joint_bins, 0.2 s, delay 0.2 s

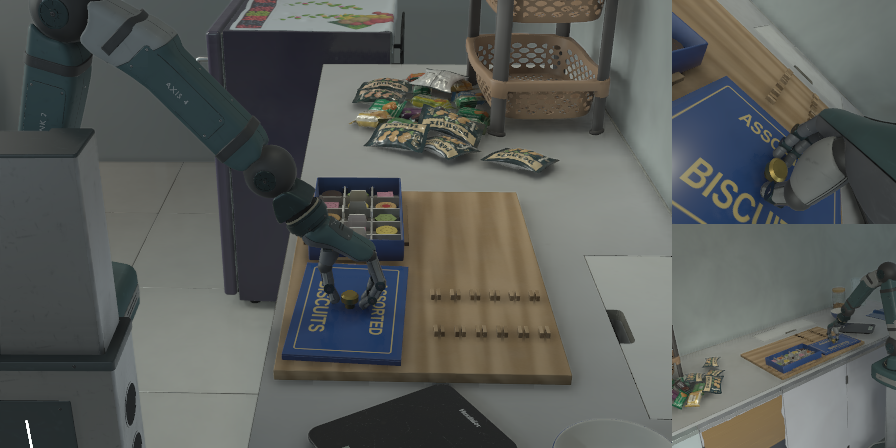R joints 97 6 131 7 -1, 22 -455 47, -1 0 -100, -11 -99 0, 30, tips 15 24 124, 23 69 125, 6 68 126. Torso joints 535. Base. Camera -1228 -470 783, 90 3 -44, 2 -100 -1

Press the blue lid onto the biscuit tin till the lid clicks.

128 128 128 128 128 48 128 127 127 128 125 128 128 125 128 128 128 128 128
